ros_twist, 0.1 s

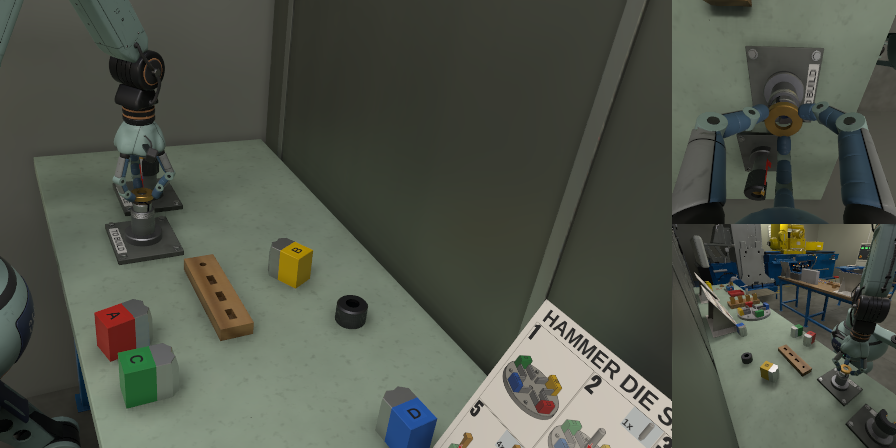R 278 205 119, 0 0 -100, -93 38 0, 39, tips 0 -28 145, 24 13 146, -24 14 146. Base. Camera 178 -982 728, 36 80 -49, 93 -35 11

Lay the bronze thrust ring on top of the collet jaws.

twist: {linear: {x: -0.001, y: -0.005, z: -0.016}, angular: {x: 0.00, y: 0.00, z: 0.00}}
gripper: {position: 0.025}
thumb: {thumb_x: 0.000, thumb_y: 0.000, thumb_z: 0.000}
index: {index_x: 0.000, index_y: 0.000, index_z: 0.000}
middle: {middle_x: 0.000, middle_y: 0.000, middle_z: 0.000}
cmd_vel: {linear: {x: 0.000, y: 0.000}, angular: {z: 0.00}}
